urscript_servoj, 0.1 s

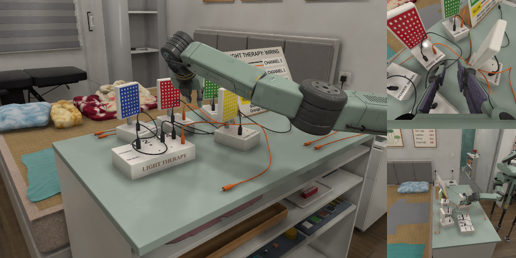R joints -70 97 76 55 53 86 62, 813 312 1006, 43 -55 -71, -78 -63 1, 27. Torso joints 619. Base. Camera 51 897 1272, 74 -57 -36, -61 -80 1
servoj([-1.2220, 1.6871, 1.3214, 0.9549, 0.9191, 1.4938, 1.0786])
rq_move(198)
set_torso([0.619])
set_base([0.000, 0.000, 0.0000])

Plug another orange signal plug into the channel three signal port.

servoj([-1.2852, 1.7528, 1.3587, 1.0026, 0.9083, 1.6308, 1.1696])
set_torso([0.617])
set_base([0.000, 0.000, 0.0001])
